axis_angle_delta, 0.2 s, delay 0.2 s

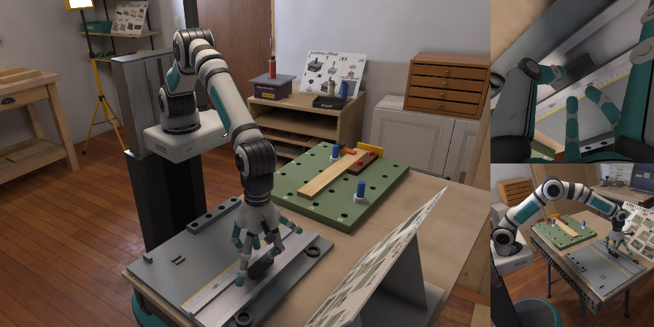R 670 -219 931, 0 0 -100, -100 -8 0, 38, tips 0 -27 146, 110 -36 132, 16 22 146, -16 22 146, -112 -36 130. Base. Camera 1155 -700 1523, -65 60 -46, 70 72 -5

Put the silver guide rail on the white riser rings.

position: 0.0 0.0 -2.3; rotation: -0.06 -1.00 -0.02 0.4; gripper: 3.8; thumb: 0.0 -0.1 0.0; index: 0.3 -0.1 -0.3; middle: 0.0 0.0 0.1; ring: 0.1 0.0 0.0; little: -0.1 0.0 0.0
